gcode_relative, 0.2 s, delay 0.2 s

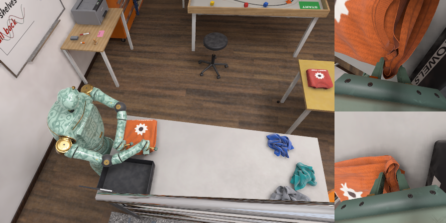R 577 -44 71, -3 24 -97, 16 -96 -24, 32. L 380 -71 74, -4 25 -97, 17 -95 -25, 32. Base. Camera 1005 -672 1766, -17 51 -85, 98 18 -9

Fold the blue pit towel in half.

T1 G91 G1 X1.6 Y-6.4 Z4.0 A-1.5 B-0.3 C0.0 S32.2
T2 G91 G1 X0.9 Y-6.5 Z4.0 A-1.4 B-0.1 C0.0 S32.3
